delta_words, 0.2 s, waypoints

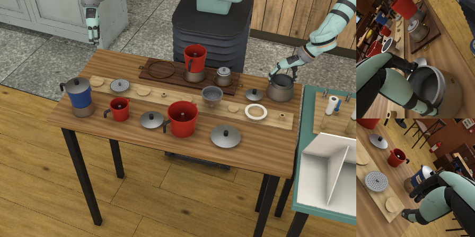R -306 816 1178, 0 100 0, -3 0 -100, 24, tips 13 21 104, 18 57 105, 4 58 105. L 369 919 1064, 0 100 0, 100 0 6, 74, tips 13 3 105, 18 -84 106, 3 -82 105. Base. Camera 1788, -1 73 69, 100 1 0

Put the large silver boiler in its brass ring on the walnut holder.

R right 0 open 1t500500500i500500500m500500500 L up 2 close 17t500479501i500511502m500508500 B500500500
